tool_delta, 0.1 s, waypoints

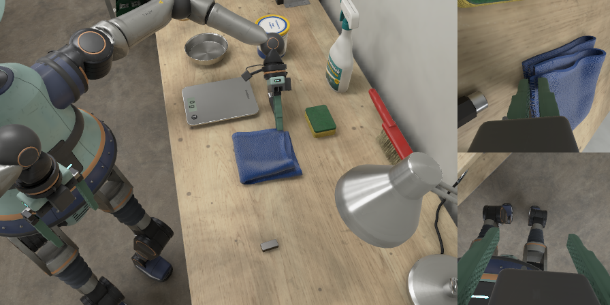R -333 652 348, 0 100 0, -56 0 -83, 80. L 91 864 750, 6 71 -70, 8 -71 -70, 9. Camera 889, -5 79 61, 100 6 0

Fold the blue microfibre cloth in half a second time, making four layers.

R500500500 L500502501501500500492
